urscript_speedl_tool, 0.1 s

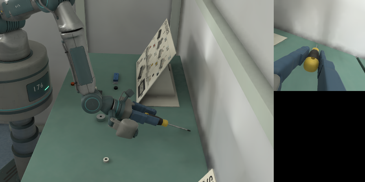R 86 701 911, 92 38 7, 7 0 -100, 31. Camera 1601, 1 53 85, 100 -3 0

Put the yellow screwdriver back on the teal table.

speedl(in_tool([-0.005, -0.001, 0.007, 0.00, 0.00, 0.00]), a=5)
rq_move(255)
